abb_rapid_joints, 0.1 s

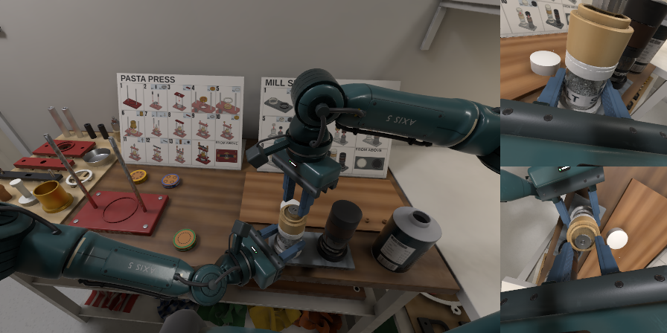R joints 86 51 -77 124 -86 100 146, 364 -180 169, -1 0 -100, 95 30 -1, 33. L joints 75 9 -123 104 -47 -39 -56, 363 -182 55, 34 -92 -18, -94 -35 0, 51. Torso joints 339. Base. Camera 112 -22 497, 74 -20 -64, -26 -97 0
T_ROB_R: MoveAbsJ [86.1,50.9,-76.6,124.1,-85.9,100.1,145.9], vmax, fine, tool0;
T_ROB_R: g_MoveTo 33.4;
T_ROB_L: MoveAbsJ [75.2,9.5,-123.1,104.3,-47.3,-38.7,-55.8], vmax, fine, tool0;
T_ROB_L: g_MoveTo 51.0;
Set_torso [338.8];
Set_base [0.0,0.0,0.0];

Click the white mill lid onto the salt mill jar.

T_ROB_R: MoveAbsJ [87.1,50.7,-75.7,121.2,-85.0,101.4,139.9], vmax, fine, tool0;
T_ROB_R: g_MoveTo 68.4;
T_ROB_L: MoveAbsJ [75.2,9.5,-123.0,104.3,-47.1,-38.7,-55.7], vmax, fine, tool0;
T_ROB_L: g_MoveTo 41.5;
Set_base [-0.1,0.0,0.0];
